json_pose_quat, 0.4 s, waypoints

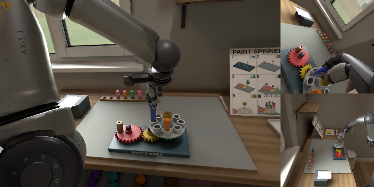R 288 -408 173, 0 0 -100, 98 -20 0, 11, tips 12 28 105, 20 53 105, 5 51 106, -8 35 49. Base. Camera -146 -245 435, 87 -25 -43, -30 -95 -6
{"arm": {"position": [0.288, -0.408, 0.173], "rotation": [0.001, 0.775, 0.632, 0.001], "gripper": 0.011, "thumb": [0.012, 0.028, 0.105], "index": [0.020, 0.053, 0.105], "middle": [0.005, 0.051, 0.106], "ring": [-0.008, 0.035, 0.049]}, "base": [0.000, 0.000, 0.000]}

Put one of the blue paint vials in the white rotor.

{"arm": {"position": [0.272, -0.413, 0.165], "rotation": [-0.001, 0.776, 0.631, -0.002], "gripper": 0.000, "thumb": [0.013, 0.035, 0.103], "index": [0.019, 0.049, 0.104], "middle": [0.005, 0.047, 0.104]}}
